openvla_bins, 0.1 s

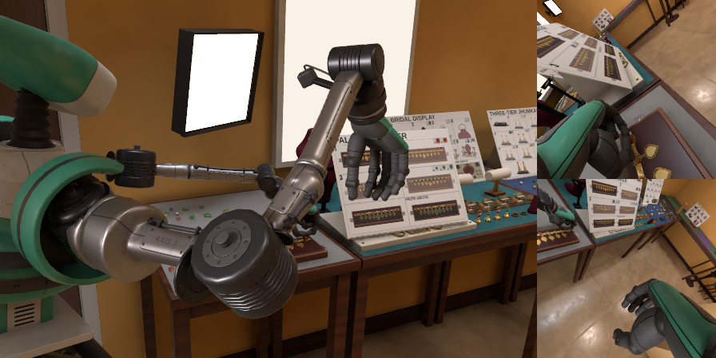R 157 20 791, -15 97 18, 69 -3 72, 36, tips 15 21 124, 21 72 125, 4 72 125, -12 73 122, -27 75 109. L 105 164 1339, 5 94 34, -91 19 -38, 0, tips 17 -39 106, 20 -51 107, 6 -44 74, -10 -40 66, -21 -39 60. Base. Camera 600, 2 -95 -31

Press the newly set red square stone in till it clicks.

128 128 128 128 128 128 96 128 128 128 128 128 128 128 128 128 128 128 128 128 128 128 128 130 129 128 128 128 1 128 128 128 128 128 128 128 128 128 128 128 128 128 128 128 128 128 128
